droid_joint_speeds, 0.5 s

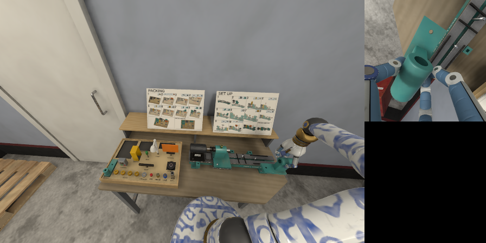R joints 83 48 60 89 -43 69 -16, 419 -364 212, 1 0 -100, 100 0 1, 20, tips 0 -42 146, 4 4 146, -5 4 146. Torso joints 581. Base. Head 4 42. Camera 24 156 812, 74 5 -67, 7 -100 0

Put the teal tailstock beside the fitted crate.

[0.00, 0.00, 0.00, 0.01, 0.00, 0.00, 0.00, 0.74, 0.000, 0.000, 0.000, 0.000, 0.000, 0.000, 0.000, 0.000, 0.000, 0.000, 0.000, 0.068, 0.000, 0.00, 0.00]
